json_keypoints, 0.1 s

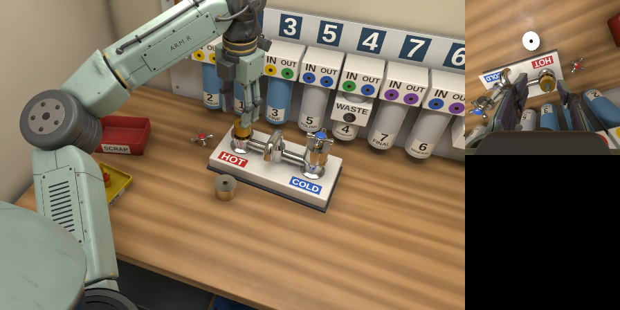R 746 1 179, -1 -1 -100, 39 92 -1, 54. Camera 154 -194 689, 65 23 -72, 34 -94 1
{"arm": {"points": [747.1, 1.7, 299.0, 731.5, -33.3, 179.4, 760.7, 34.8, 178.6]}}

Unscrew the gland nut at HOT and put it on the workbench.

{"arm": {"points": [775.3, 1.4, 291.0, 761.4, -33.2, 171.1, 788.8, 35.6, 170.9]}}
